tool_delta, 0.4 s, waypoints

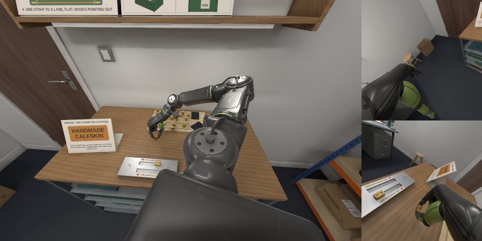R -139 512 434, -8 97 -24, -97 -13 -21, 6, tips 15 31 124, 16 59 126, 7 45 62, -10 43 56, -22 42 51. L -430 213 -301, 0 100 0, 94 0 -34, 96, tips 15 12 123, 21 -106 124, 4 -106 125, -13 -107 122, -28 -104 102. Base. Head -70 42. Camera 598, 0 67 74, 100 0 0

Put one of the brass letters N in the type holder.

R551516515511509440494t501511497i502488496m500499500r500499500l500500500 L500500500 B500500500
